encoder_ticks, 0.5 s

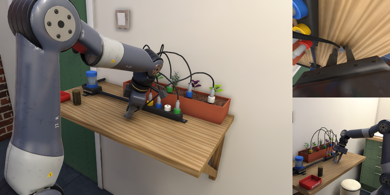R joints 4 19 86 25 74 39, 478 65 871, 6 40 -91, -75 -58 -30, 27. Torso joints 284. Base. Camera -72 -377 1210, 77 52 -37, 57 -82 4
2088,2264,3031,2332,2892,2495,27,284,0,0,2048

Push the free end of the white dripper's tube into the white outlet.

2090,2263,3033,2332,2889,2499,0,284,0,0,2048
